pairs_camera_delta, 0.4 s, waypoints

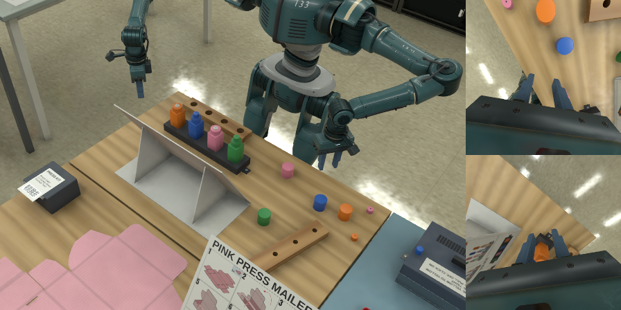R -315 -219 1689, -3 72 69, -19 -68 70, 33. L 295 30 1537, -4 72 69, -96 16 -22, 37. Base. Camera 2050, 4 -71 -70

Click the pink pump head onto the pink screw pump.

R: position x=+0 y=+0 z=+0 | L: position x=+127 y=+96 z=-15 rotation rx=+0.5 ry=+0.0 rz=+0.0 | base forward=+0 left=+0 turn_left=+0.0
